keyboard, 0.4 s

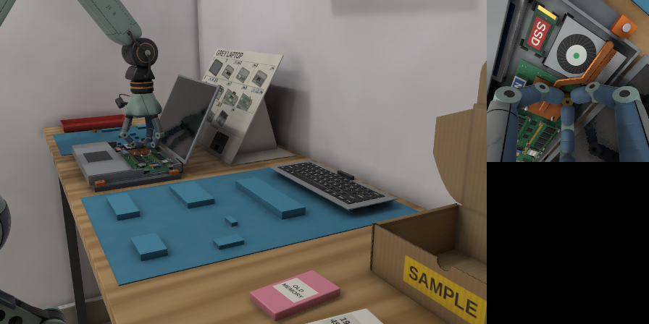R -267 322 1249, -1 100 -1, 90 1 43, 12, tips 0 -14 132, 12 6 133, -13 7 132. Base. Camera 345, 0 28 96, 100 2 0

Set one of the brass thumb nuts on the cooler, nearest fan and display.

> r1 z5 thumb 0 -1 0 index 1 1 0 middle -1 1 0
